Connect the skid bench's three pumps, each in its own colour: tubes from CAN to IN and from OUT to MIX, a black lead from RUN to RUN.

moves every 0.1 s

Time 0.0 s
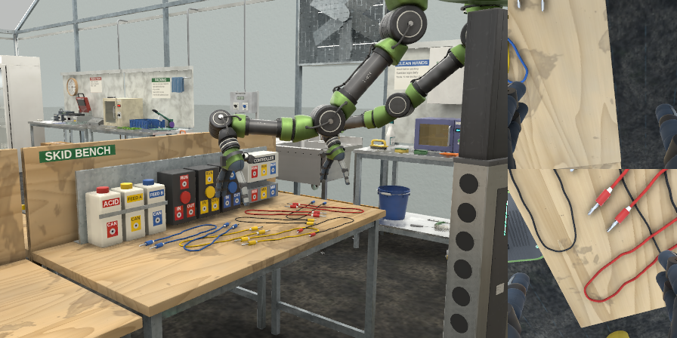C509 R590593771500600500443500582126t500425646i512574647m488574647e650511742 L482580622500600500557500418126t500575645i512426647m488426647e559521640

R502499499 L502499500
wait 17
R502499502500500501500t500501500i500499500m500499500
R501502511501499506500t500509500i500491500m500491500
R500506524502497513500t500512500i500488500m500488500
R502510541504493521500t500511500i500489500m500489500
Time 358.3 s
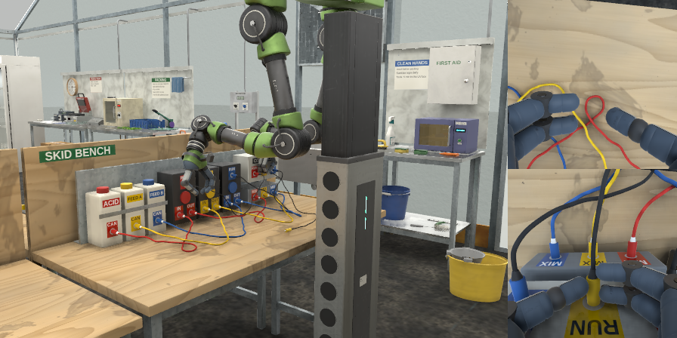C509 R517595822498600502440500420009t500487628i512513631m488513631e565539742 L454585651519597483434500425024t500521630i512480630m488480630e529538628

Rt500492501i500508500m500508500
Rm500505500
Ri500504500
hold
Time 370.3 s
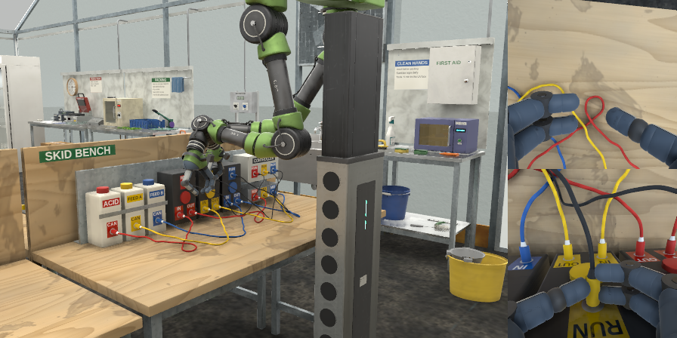C509 R457593753494599491440489421004t500489626i512510630m488511630e534529731 L455584650519597483434500425024t500521630i512480630m488480630e529538628

R491498508
R491498508
R491498508
hold
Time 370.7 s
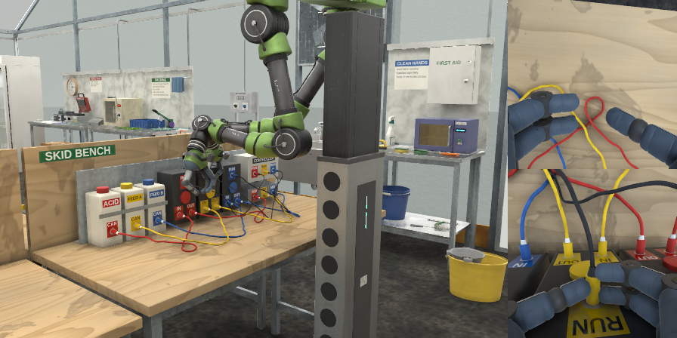C509 R456593754494599491440489420004t500490626i512511631m488511630e533528732 L455584650519597483434500425024t500521630i512480630m488480630e529538628

hold
R498499502
R503499498
R504499498
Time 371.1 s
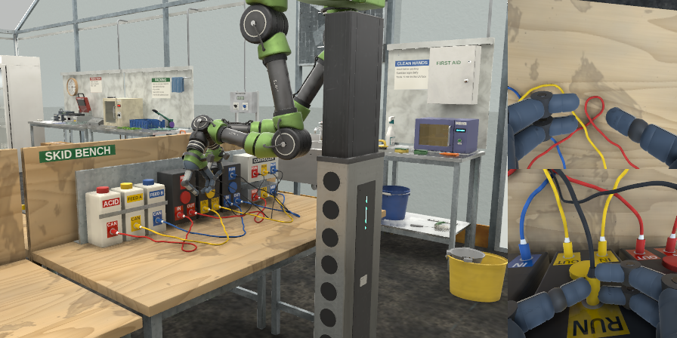C509 R456592754493599491440489420004t500490626i512510631m488511630e534529731 L454585650519597483434500425024t500521630i512480630m488480630e529538628

hold
hold
hold
hold
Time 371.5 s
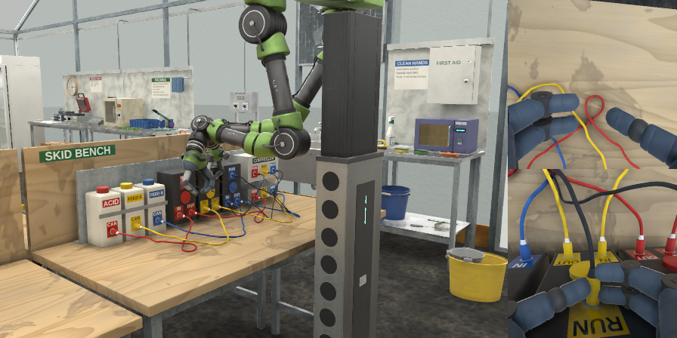C509 R456592754493599491440489421004t500490626i512510631m488511630e535530731 L454585651519597483434500425024t500521630i512480630m488480630e529538628

Rt500504498i500496496m500496497
Rt500488503i500511500m500510500
Rt500477505i500521501m500520502
Rt500475505i500523502m500522502
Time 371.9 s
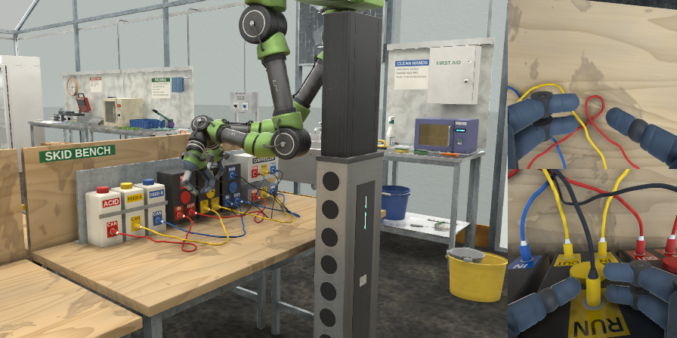C509 R457592753493599491440489421029t500476629i512522631m488523631e535530731 L454585651519597483434500425024t500521630i512480630m488480630e529538628

Rt500484503i500516502m500515502
R501500499i500507500m500507500
Rt500499500i500502500
hold
hold
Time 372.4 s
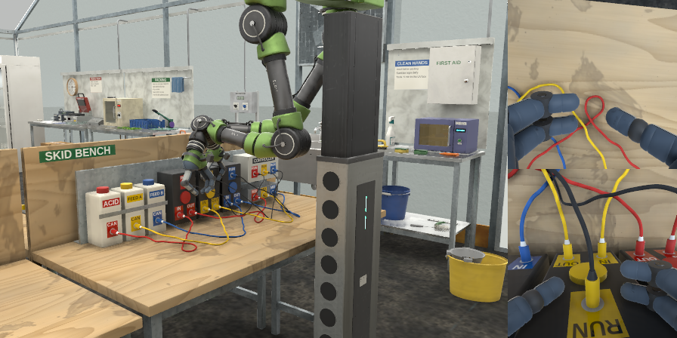C509 R457593753493599491440489421051t500466631i512533632m488533632e535530731 L454585651519597483434500425024t500521630i512480630m488480630e529538628

R502498500
R506494497501500504500
R512488492502500508500
R524480484502500511500
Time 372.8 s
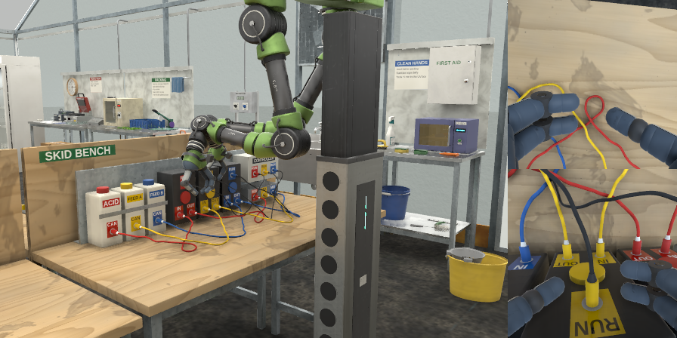C509 R459590752488599492441487420051t500466631i512533632m488533632e539532730 L454585651519597483434500425024t500521630i512480630m488480630e529538628

R536475477502500512500
R547478473501501511500
R554485472500501508500
R557493473499501506500
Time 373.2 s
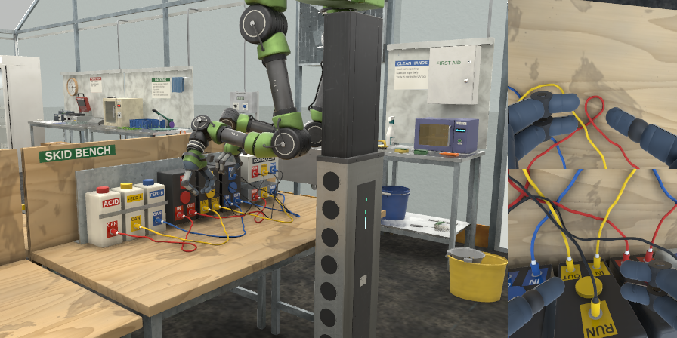C509 R475583742475597494442480421051t500466631i512533632m488533632e560539726 L455584650519597483434500425024t500521630i512480630m488480630e529538628

R558498475499501504500
R559500478498502504500
R561501483498502504500
R562502489499502504500
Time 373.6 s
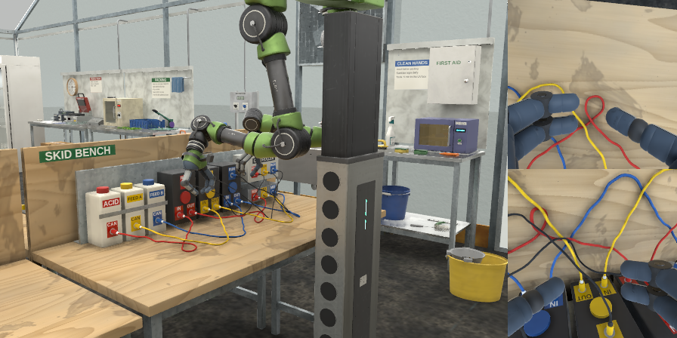C509 R495583735470595493442476422051t500466631i512533632m488533632e584541724 L454585651519597483434500425024t500521630i512480630m488480630e529538628

R563502494499501503500
R563502498499501501500
R562502500499501498500
R556502501499501496500
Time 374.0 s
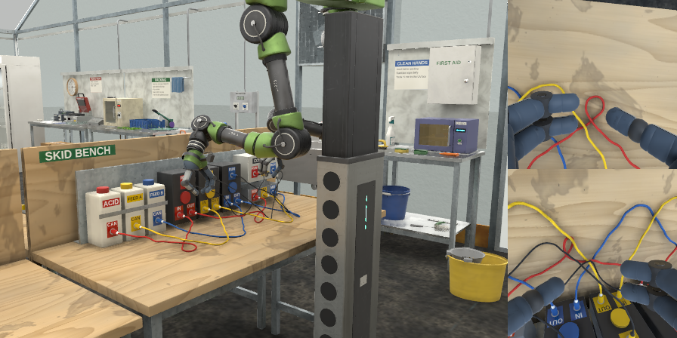C509 R517584734469595493441475424051t500466631i512533632m488533632e607538724 L455584651519597483434500425024t500521630i512480630m488480630e529538628

R548502501499501495500
R537501501499501493500
R527501500499500491500
R515500500499500493500
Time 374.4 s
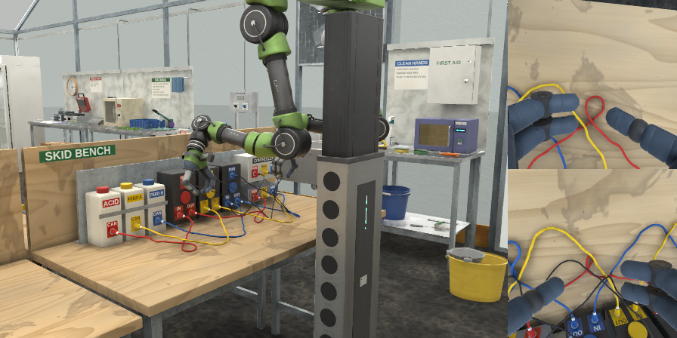C509 R530584735477597492438479424051t500466631i512533632m488533632e618534723 L455584651519597483434500425024t500521630i512480630m488480630e529538628

hold
R502500500
hold
hold
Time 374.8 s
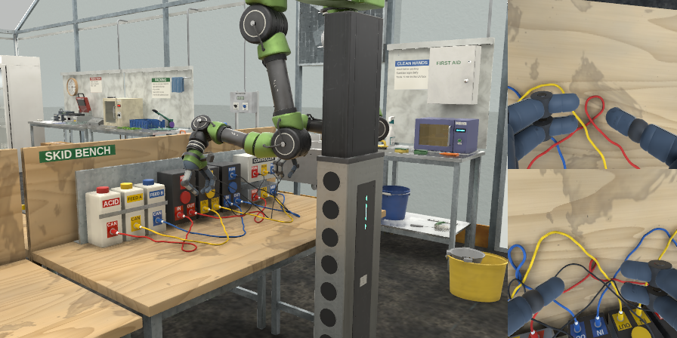C509 R531584735479597491438480424051t500466631i512533632m488533632e618534723 L454584651519597483434500425024t500521630i512480630m488480630e529538628

hold
hold
hold
hold
